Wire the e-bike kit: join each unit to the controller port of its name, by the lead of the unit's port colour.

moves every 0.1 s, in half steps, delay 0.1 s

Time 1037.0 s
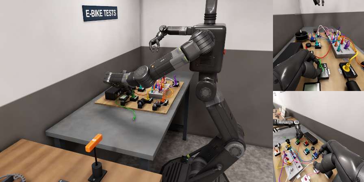C520 R537574694509582443401499484013t515528624i515566625m506543574r490540566l479539559e627536696 L489631598558581500489508401000t515463624i516442625m506455563r490457556l478458551e510579522

hold
L505514496t504471487
L506518494
hold
hold
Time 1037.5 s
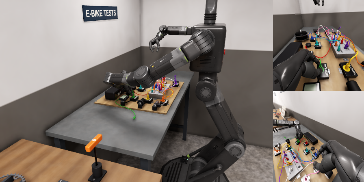C520 R537574694509582443401499484013t515528624i515566625m506543574r490540566l479539559e627536696 L489632598558581500489508401000t515463624i517442625m506455563r490457556l478458551e510579522

hold
L506518494
L508520495e500502496
Le500502496
L506518494
hold
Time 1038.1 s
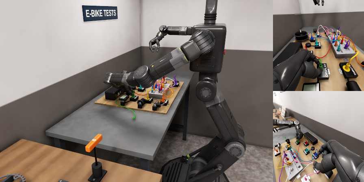C520 R537574694509582443401499484013t515528624i515566625m506543574r490540566l479539559e627536696 L490632598558581500489508401000t517463624i517442625m506455563r490457556l478458551e510579522

hold
L506520494
L506522494
hold
hold
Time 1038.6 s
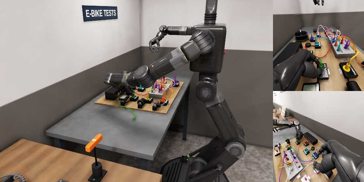C520 R537574694509582443401499484013t515528624i515566625m506543574r490540566l479539559e627536696 L490632598558581501489508401000t518462624i516442625m506455563r490457556l478458551e510579522

hold
L503514495
L503510495
L502504497
L502502497
L501502498
hold
